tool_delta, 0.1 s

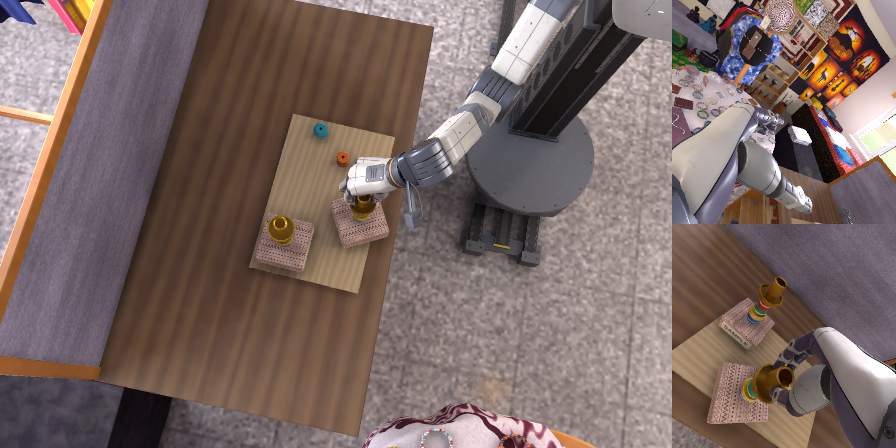R 77 1216 389, 0 100 1, -100 0 9, 20, tips 15 29 124, 24 64 125, 6 65 125, -10 43 56, -22 42 51. L 621 858 243, -98 20 -6, -6 2 100, 96, tips 15 12 123, 21 -106 124, 4 -106 125, -13 -107 122, -28 -104 102. Camera 1409, 2 96 26, 100 -2 0

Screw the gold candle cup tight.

R499500499500500506486t501525491i498488496m500487494r500500500l500500500 L500500500
